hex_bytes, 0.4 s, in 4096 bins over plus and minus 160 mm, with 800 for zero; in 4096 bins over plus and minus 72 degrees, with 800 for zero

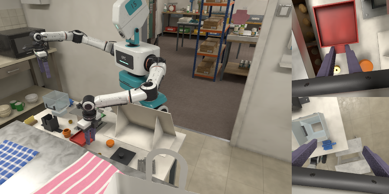R -718 532 1313, 0 100 0, -66 0 76, 128. L -308 744 843, -12 99 7, 50 0 87, 27. Base. Camera 810, 0 48 88, 100 0 0

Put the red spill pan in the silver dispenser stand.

800800800800800800000B648B64D98437FB5F2FD6800800800
